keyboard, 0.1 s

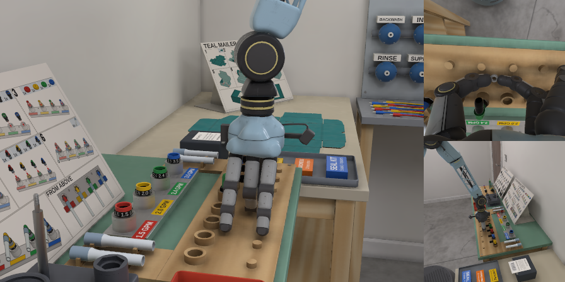R 79 370 860, 0 100 -1, -22 -1 -98, 10, tips 0 -18 159, 30 125 157, 0 16 161, -30 124 157. Camera 375, 0 28 96, 100 0 0

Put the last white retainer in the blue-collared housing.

> x10 index 0 -4 3 middle 0 -2 -1 ring 0 -4 3
